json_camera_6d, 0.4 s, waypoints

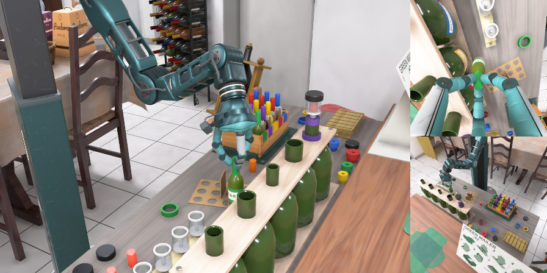R 73 58 1087, 4 90 44, -23 -42 88, 11, tips 0 -15 151, 12 7 152, -12 7 151. Base. Camera 751, -4 -90 -44
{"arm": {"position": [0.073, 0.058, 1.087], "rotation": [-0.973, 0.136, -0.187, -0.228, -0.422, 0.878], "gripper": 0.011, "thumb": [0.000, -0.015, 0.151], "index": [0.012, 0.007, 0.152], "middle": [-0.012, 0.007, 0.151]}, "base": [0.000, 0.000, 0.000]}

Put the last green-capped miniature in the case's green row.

{"arm": {"position": [0.073, -0.005, 1.108], "rotation": [-0.924, 0.201, -0.325, -0.380, -0.400, 0.834], "gripper": 0.010, "thumb": [0.000, 0.006, 0.139], "index": [-0.015, -0.009, 0.132], "middle": [0.014, -0.008, 0.132]}, "base": [0.000, 0.000, 0.000]}
